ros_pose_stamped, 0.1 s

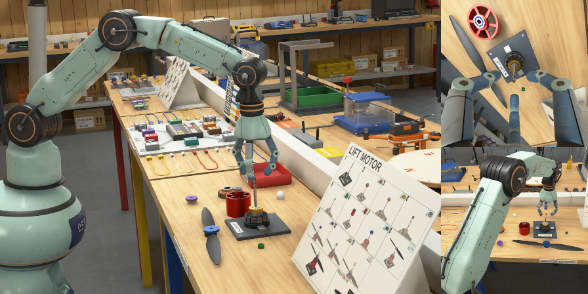R 577 -147 152, -1 0 -100, 74 -68 -1, 51, tips 0 -36 147, 28 16 147, -28 16 147. Base. Camera 602 -1868 662, -6 97 -25, 100 5 -6
pose: {position: {x: 0.5770, y: -0.1466, z: 0.1522}, orientation: {x: -0.915, y: -0.403, z: 0.004, w: 0.004}}
gripper: {position: 0.0508}
thumb: {thumb_x: 0.0000, thumb_y: -0.0357, thumb_z: 0.1467}
index: {index_x: 0.0280, index_y: 0.0162, index_z: 0.1467}
middle: {middle_x: -0.0279, middle_y: 0.0160, middle_z: 0.1468}
base: {forward: 0.0000, left: 0.0000, turn_left: 0.000}

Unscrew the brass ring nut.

pose: {position: {x: 0.5763, y: -0.1454, z: 0.1232}, orientation: {x: -0.915, y: -0.403, z: 0.003, w: 0.001}}
gripper: {position: 0.0430}
thumb: {thumb_x: 0.0000, thumb_y: -0.0318, thumb_z: 0.1467}
index: {index_x: 0.0270, index_y: 0.0152, index_z: 0.1467}
middle: {middle_x: -0.0269, middle_y: 0.0150, middle_z: 0.1468}
base: {forward: 0.0000, left: 0.0001, turn_left: 0.000}
